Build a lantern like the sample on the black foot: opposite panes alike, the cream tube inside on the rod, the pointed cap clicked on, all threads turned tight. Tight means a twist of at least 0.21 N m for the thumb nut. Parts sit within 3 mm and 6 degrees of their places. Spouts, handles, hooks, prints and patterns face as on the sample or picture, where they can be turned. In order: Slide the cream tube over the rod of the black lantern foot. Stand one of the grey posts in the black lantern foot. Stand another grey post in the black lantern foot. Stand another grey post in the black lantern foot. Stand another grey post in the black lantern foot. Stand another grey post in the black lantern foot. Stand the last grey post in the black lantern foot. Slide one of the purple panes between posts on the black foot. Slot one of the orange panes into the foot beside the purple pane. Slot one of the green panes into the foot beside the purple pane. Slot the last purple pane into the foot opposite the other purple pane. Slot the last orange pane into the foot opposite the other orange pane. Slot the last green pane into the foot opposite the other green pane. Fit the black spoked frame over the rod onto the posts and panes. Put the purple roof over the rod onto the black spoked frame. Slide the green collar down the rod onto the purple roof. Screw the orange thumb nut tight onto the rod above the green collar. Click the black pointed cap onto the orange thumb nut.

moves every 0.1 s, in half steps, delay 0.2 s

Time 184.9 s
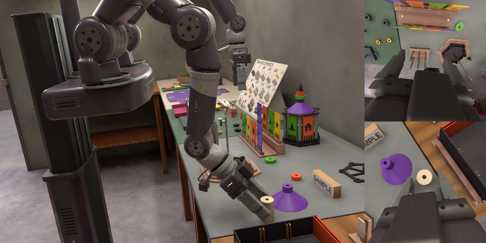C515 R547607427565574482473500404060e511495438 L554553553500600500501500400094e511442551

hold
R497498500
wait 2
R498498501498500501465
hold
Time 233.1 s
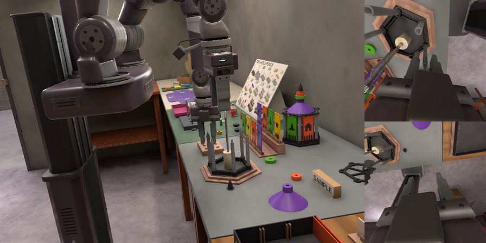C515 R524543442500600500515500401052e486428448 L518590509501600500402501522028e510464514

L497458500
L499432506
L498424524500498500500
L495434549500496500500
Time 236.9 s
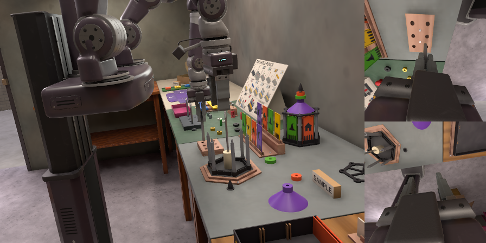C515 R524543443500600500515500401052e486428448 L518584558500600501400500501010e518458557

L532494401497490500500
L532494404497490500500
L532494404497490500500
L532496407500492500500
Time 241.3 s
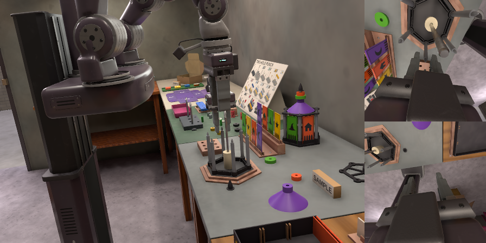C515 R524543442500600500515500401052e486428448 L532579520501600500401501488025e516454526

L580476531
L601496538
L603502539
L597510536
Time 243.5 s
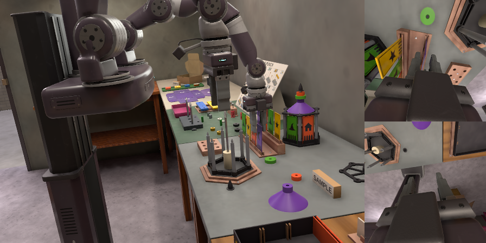C515 R524543442500600500515500401052e486428448 L566592533501600500401501488025e530475537

hold
hold
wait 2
L498468501
L498434501
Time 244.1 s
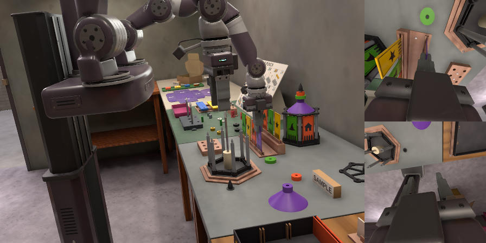C515 R524543442500600500515500401052e486428448 L566592532500600500401500488002e530475537

L498408497
L493398491500498500500
L479406470500482500500
L465422446501466502500
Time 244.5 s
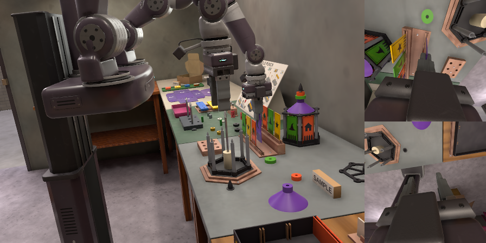C515 R524543442500600500515500401052e486428448 L566575532501600500401501487002e525461537

L454440424500454503500
L447452415498448501500
L445458413498448501500
L443458413498448501500
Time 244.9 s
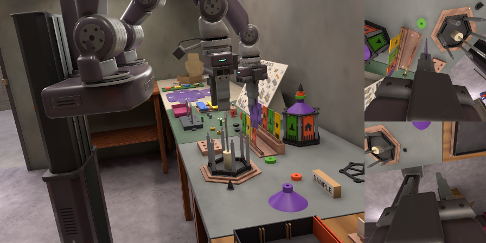C515 R524543442500600500515500401052e486428448 L557561517501600500410501457002e516449529

L442460416498448501500
L439462418498448501500
L425470429498448501500
L411486445500450503500
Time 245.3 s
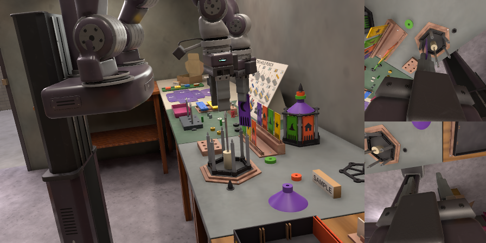C515 R524543442500600500515500401052e486428448 L546553499501600500432501427002e506442520

L415520462500458503500
L429552477498470501500
L459582489498482501500
L483600498
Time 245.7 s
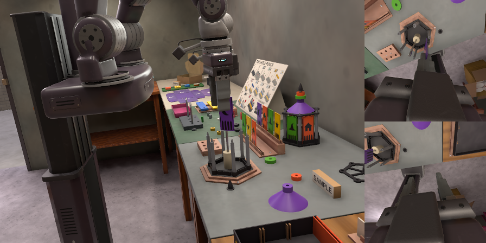C515 R524543442500600500515500401052e486428448 L529557490501600500457500410002e499441513

L496602501
L498598501
L497576502
L497550502
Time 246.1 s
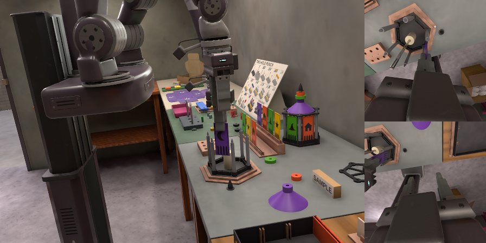C515 R524543442500600500515500401052e486428448 L527578489500600500460500408002e507456506

L497524502
L498506501
hold
hold
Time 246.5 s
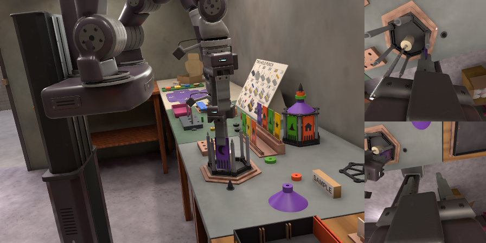C515 R524543442500600500515500401052e486428448 L527585489500600500460500408002e509462504

L498500501
L498502501
L498504501
L498508501
L498510501
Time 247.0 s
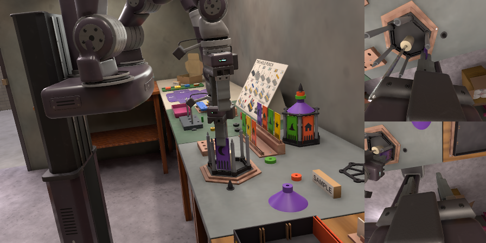C515 R524543442500600500515500401052e486428448 L527586489500600500460500408002e509463504

L497510502
L497510502
L498510501
L498510501
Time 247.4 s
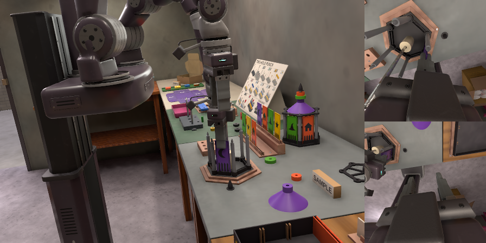C515 R524543442500600500515500401052e486428448 L527588489500600500460500408002e510465503

L498508501
hold
hold
hold
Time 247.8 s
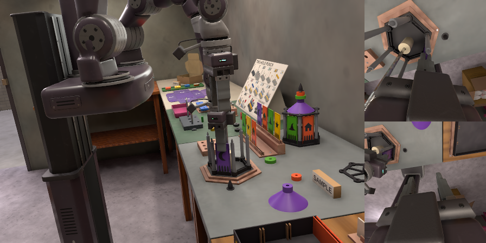C515 R524543442500600500515500401052e486428448 L527590489500600500460500408002e510467503

hold
L500500503500500500525
hold
hold
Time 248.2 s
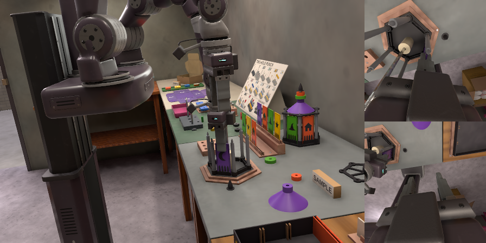C515 R524543442500600500515500401052e486428448 L527590489500600500460500408010e510467503

hold
L497488502
L496460501
L498430501
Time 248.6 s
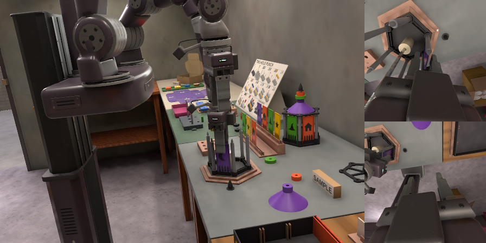C515 R524543442500600500515500401052e486428448 L527590489500600500460500408027e510466503

L500408500
L508408504500504500500
L529426508500512500500
L555454513500522500500
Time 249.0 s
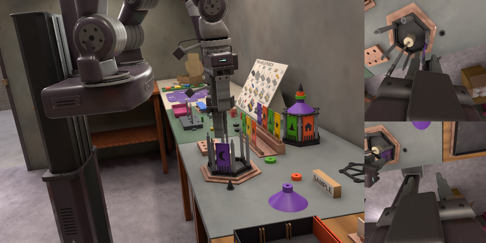C515 R524543442500600500515500401052e486428448 L528572489501600499459500409027e505452508

L576478517500530500500
L585494525500534500500
L581502536502536499500
L566504550502538499500
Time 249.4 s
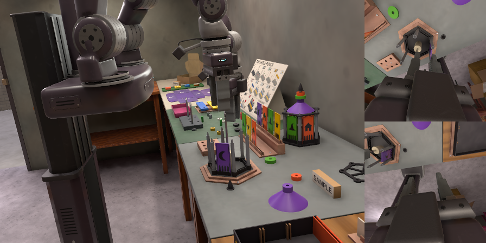C515 R524543442500600500515500401052e486428448 L543566493500600499442499419027e510451514

L546506568502536499500
L533508585500536497500
L525512594499536498500
L522512597500536500500
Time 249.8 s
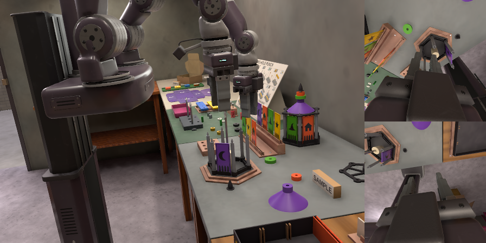C515 R524543442500600500515500401052e486428448 L554568507500600500422500438027e516454522

L522512597502536499500
L522512597502536499500
L522514597502538499500
L521516592502536499500
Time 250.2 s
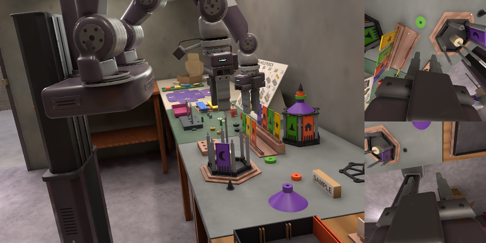C515 R524543442500600500515500401052e486428448 L560571527500600499408500461027e521456535

L519522586500536497500
L515538572502530499500
L508564547502516499500
L503580520
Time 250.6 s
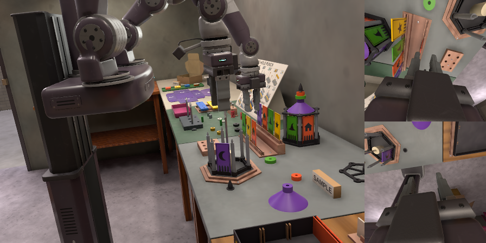C515 R524543442500600500515500401052e486428448 L564577545500600499401500485027e525462546

L498572507
L498550501
L497524500
hold
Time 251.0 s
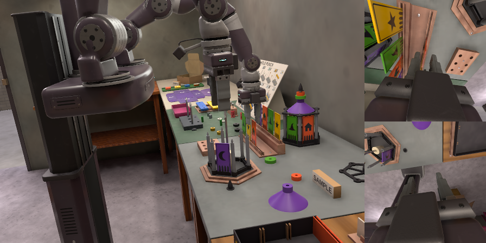C515 R524543442500600500515500401052e486428448 L565591548500600500401500487027e529474548

hold
hold
hold
hold
L499498498
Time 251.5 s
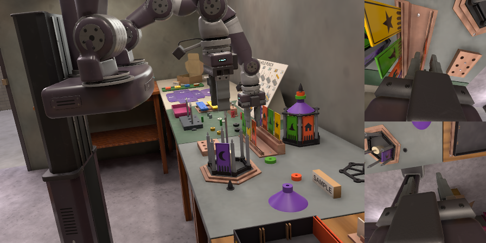C515 R524543442500600500515500401052e486428448 L565592548501600500401501487027e529475548

hold
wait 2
L497498500500500500474
hold
hold
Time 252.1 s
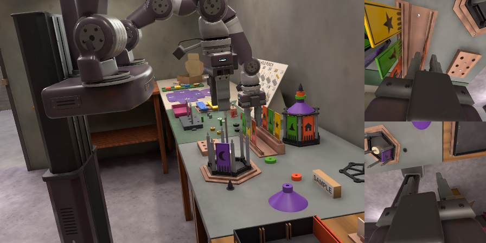C515 R524543442500600500515500401052e486428448 L565592548501600500401501487027e529475548

hold
hold
hold
L498466501
L493436498
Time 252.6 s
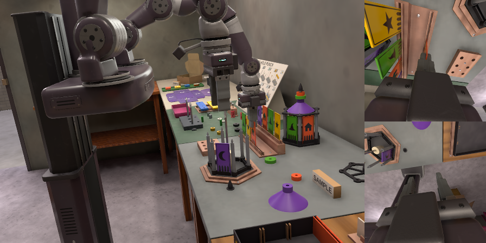C515 R524543442500600500515500401052e486428448 L564592548501600500401500487002e529474548

L468428492
L438438482
L412458475500502500500
L397474471
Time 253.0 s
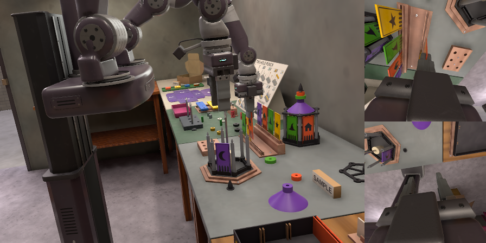C515 R524543442500600500515500401052e486428448 L558579546501600500401501487002e523461546

L391484471
L388484470
L388484470
L391486468
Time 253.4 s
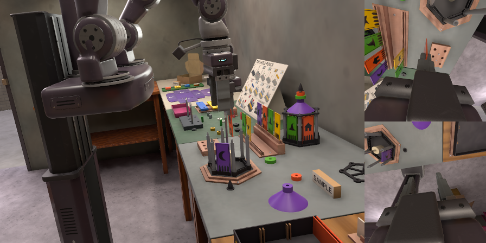C515 R524543442500600500515500401052e486428448 L536575539502600500401502488002e515451542

L395490460
Re502500499 L404496448e449492451
Re503500498 L440510425e449512438
Re503500498 L475526406e464530424
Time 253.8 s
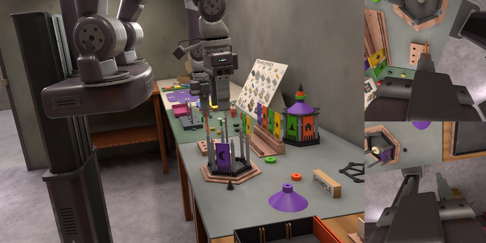C515 R524543442500600500515500401052e486428448 L515573531502600500401502488002e506446533

L498534393500502503500
L507534395
L515530412
L521526433
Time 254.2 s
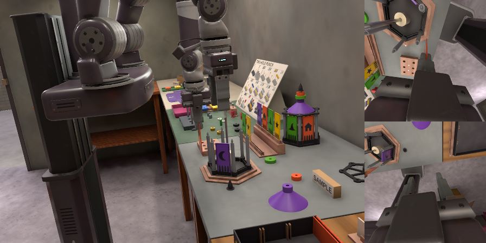C515 R524543442500600500515500401052e486428448 L512580510500600500401500489002e504454515

L531520461
L535514486
L523508500
hold
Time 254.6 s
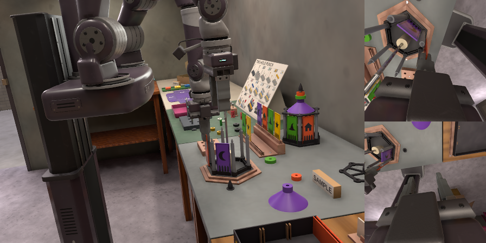C515 R524543442500600500515500401052e486428448 L518585501500600500401500489002e507459509

hold
hold
hold
hold
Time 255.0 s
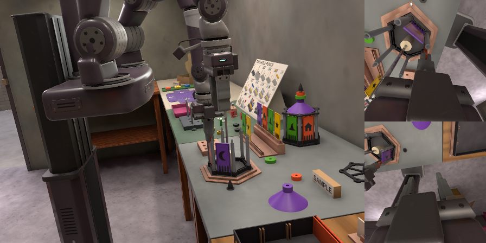C515 R524543442500600500515500401052e486428448 L519585501500600500401500489002e507460509

L498502501
L498504501
L498506501
L498508501
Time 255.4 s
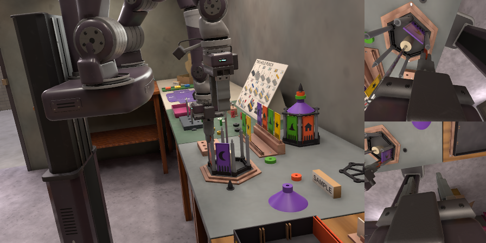C515 R524543442500600500515500401052e486428448 L519586501500600500401500489002e508460509

L498510501
L498510501
L497510502
L497510502
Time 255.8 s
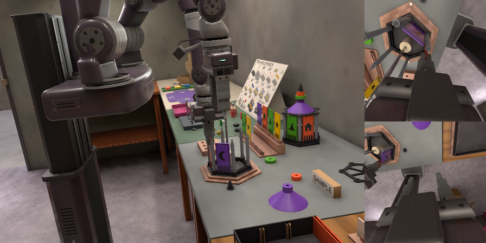C515 R524543442500600500515500401052e486428448 L519588501500600500401500489002e508463508

L498510501
L498506501
hold
hold
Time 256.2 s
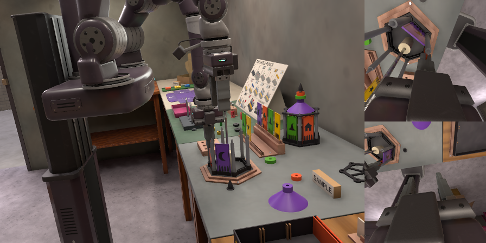C515 R524543442500600500515500401052e486428448 L519590501500600500401500489002e509464508

hold
hold
hold
L498500501500500500525
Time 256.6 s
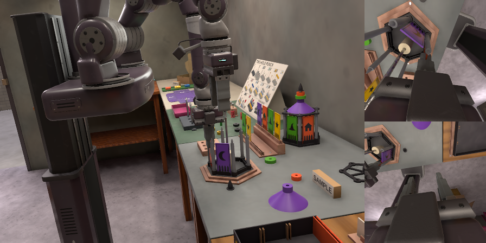C515 R524543442500600500515500401052e486428448 L519590501500600500401500489002e509464508

hold
hold
hold
L498488501
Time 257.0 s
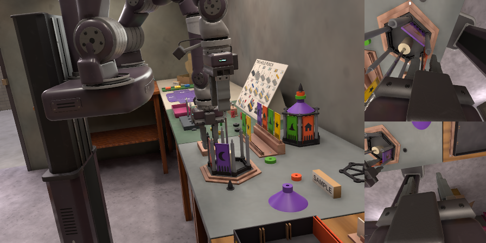C515 R524543442500600500515500401052e486428448 L519590501500600500401500489027e509465508

L496462501
L497432502
L498410501
L506402511
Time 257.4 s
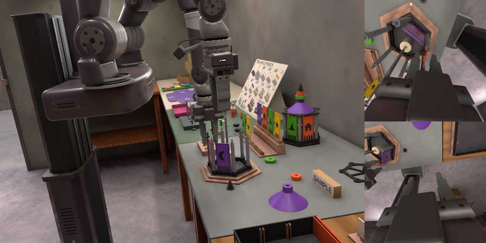C515 R524543442500600500515500401052e486428448 L519583501500600499401500489027e506458510

L522410528
L539428551
L554446567
L562458576
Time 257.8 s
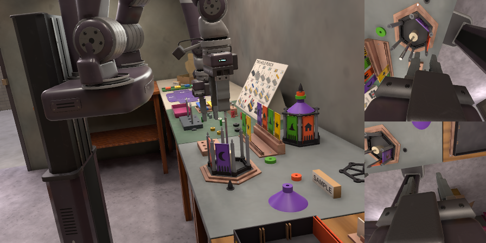C515 R524543442500600500515500401052e486428448 L523564506501600499401501489027e501443520

L564462579
L564462579502498499500
L567466577
L570476574
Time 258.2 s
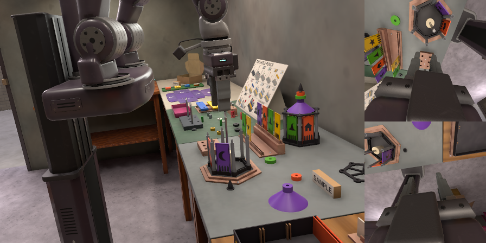C515 R524543442500600500515500401052e486428448 L537556522500600499401500488027e503438533

L580492567
L587508557
L592520550
L594526546502498499500
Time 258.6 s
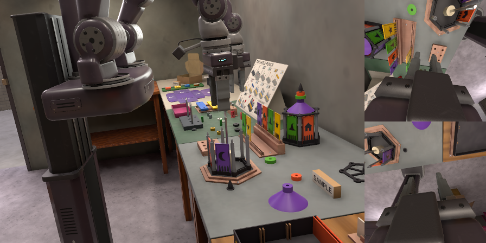C515 R524543442500600500515500401052e486428448 L553554536500600499401500488027e510442541

L591528546
L587532544
L579546540
L562566531
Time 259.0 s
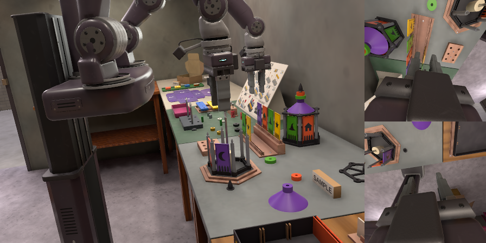C515 R524543442500600500515500401052e486428448 L573560546500600499401499487027e522456547

L533586517
L511592507
L501576502
L497552500
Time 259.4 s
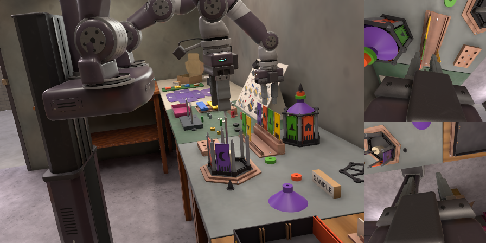C515 R524543442500600500515500401052e486428448 L582576550500600500401500487027e530473549

L497524500
hold
hold
L498498501500500500474
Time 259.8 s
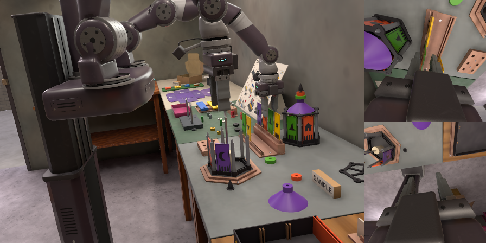C515 R524543442500600500515500401052e486428448 L582583550500600500401500487027e531478549

hold
hold
hold
L497498500
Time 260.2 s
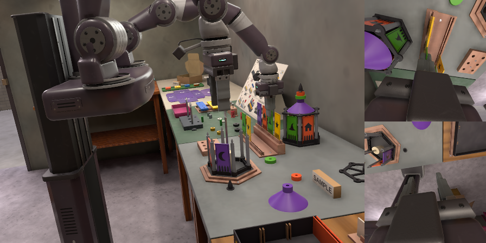C515 R524543442500600500515500401052e486428448 L582583550500600500401500487002e531479549

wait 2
L497468500
L496440495500496500500
L488444469500474500500
L478464436500452500500
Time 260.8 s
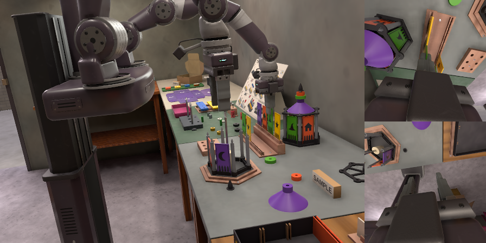C515 R524543442500600500515500401052e486428448 L582578550500600500401500486002e530474549

L473484412500436500500
L471494404500428500500
L470500402500424500500
L470500402500424500500
